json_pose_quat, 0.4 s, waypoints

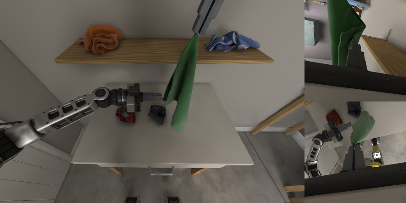R 379 -99 1281, 8 18 -98, -9 -98 -18, 2. L 417 -25 1035, 11 -99 -9, 99 11 0, 0. Base. Head 0 49. Camera 118 0 1345, 66 0 -75, 0 -100 0
{"right": {"position": [0.379, -0.099, 1.281], "rotation": [0.091, -0.994, 0.051, -0.033], "gripper": 0.002}, "left": {"position": [0.417, -0.025, 1.035], "rotation": [0.504, 0.493, 0.550, -0.448], "gripper": 0.000}, "base": [0.000, 0.000, 0.000], "head": [-0.001, 0.850]}

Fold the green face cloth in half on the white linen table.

{"right": {"gripper": 0.003}, "left": {"position": [0.416, -0.025, 1.035], "gripper": 0.003}}
